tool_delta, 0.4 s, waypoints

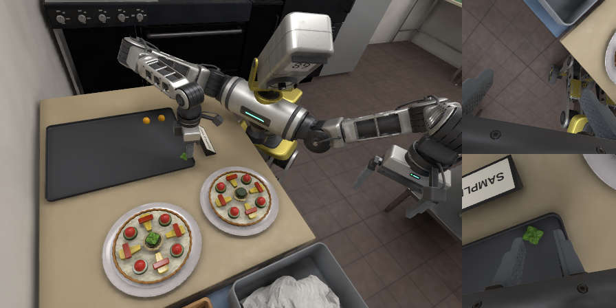R -53 619 559, 0 100 -1, 27 0 -96, 37. L 412 441 307, 0 100 0, -84 0 54, 110. Base. Camera 675, 10 74 66, 99 -14 0

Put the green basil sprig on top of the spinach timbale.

R492488508501499491500 L500500500 B500500500
